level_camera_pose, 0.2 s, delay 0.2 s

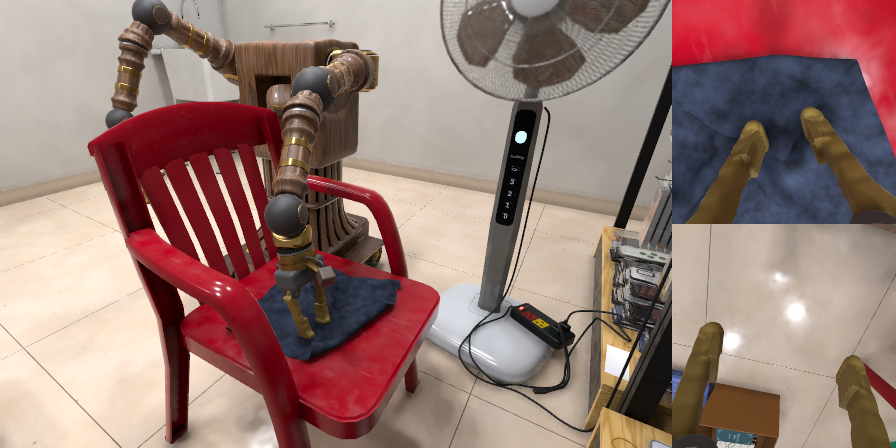R -577 374 1002, 0 100 0, 83 0 -56, 100. L -41 448 530, 21 97 -15, -59 0 -80, 32. Camera 826, 0 42 91, 100 0 0
R356593500500600500583500444100 L490612383521597485441500420032

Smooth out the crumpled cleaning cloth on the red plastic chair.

L493608381521597485441500419032
